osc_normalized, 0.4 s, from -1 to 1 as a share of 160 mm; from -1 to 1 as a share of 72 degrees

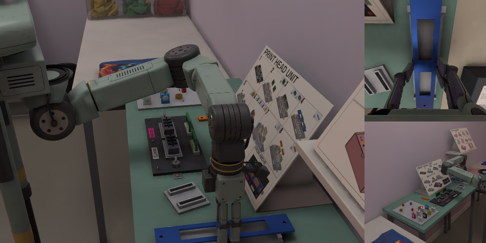R 513 -405 40, 0 0 -100, -23 -97 0, 54. Base. Camera 182 -994 644, 33 82 -47, 93 -38 -1

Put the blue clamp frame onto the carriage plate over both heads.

[-0.173, 0.159, 0.256, -0.001, 0.000, -0.114, 0.26, 0.000, 0.000, 0.000]
